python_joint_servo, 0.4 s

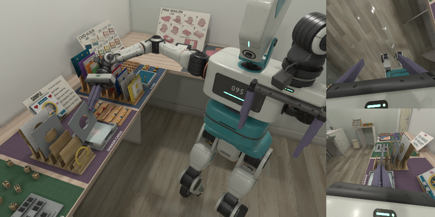R joints 100 103 -101 99 -44 41 -44, 499 -479 1001, 78 43 -45, 38 -90 -21, 3. L joints 156 27 -125 81 -36 104 -138, 399 187 1218, 0 0 -100, 0 -100 0, 128. Torso joints 312. Base. Camera 874 231 1603, -61 -49 -62, -65 75 4
right.servo_j([1.743, 1.803, -1.765, 1.720, -0.761, 0.713, -0.761])
right.gripper.move(0.003)
left.servo_j([2.721, 0.475, -2.184, 1.408, -0.631, 1.810, -2.417])
left.gripper.move(0.128)
torso.move(0.312)
base.move(0.000, 0.000, 0.000)

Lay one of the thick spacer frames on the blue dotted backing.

right.servo_j([1.682, 1.851, -1.601, 1.689, -0.844, 0.943, -0.483])
right.gripper.move(0.000)
left.servo_j([2.722, 0.476, -2.184, 1.409, -0.631, 1.809, -2.417])
